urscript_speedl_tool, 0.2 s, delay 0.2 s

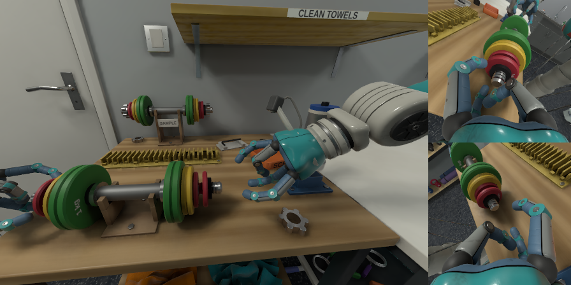R 58 165 224, -80 58 15, 60 74 31, 1, tips 0 24 85, 36 0 123, 0 38 123, -37 0 123. L -311 191 196, 93 31 19, 35 -89 -29, 2, tips 0 -23 85, 36 0 123, 0 -38 123, -36 0 123. Base. Head -14 24. Camera 252, 0 40 91, 100 0 0

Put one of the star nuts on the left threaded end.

speedl(in_tool([0.000, 0.000, 0.000, 0.00, 0.00, 0.00]), a=5) # right
rq_move(253) # right
set_thumb([0.000, 0.000, 0.000]) # right
set_index([0.000, 0.000, 0.000]) # right
set_middle([0.000, 0.000, 0.000]) # right
set_ring([0.000, 0.000, 0.000]) # right
speedl(in_tool([-0.001, -0.023, -0.065, 0.00, 0.00, 0.00]), a=5) # left
rq_move(251) # left
set_thumb([0.000, 0.000, 0.000]) # left
set_index([0.000, 0.000, 0.000]) # left
set_middle([0.000, 0.000, 0.000]) # left
set_ring([0.000, 0.000, 0.000]) # left
set_base([0.000, 0.000, 0.00])
set_head([0.00, 0.00])
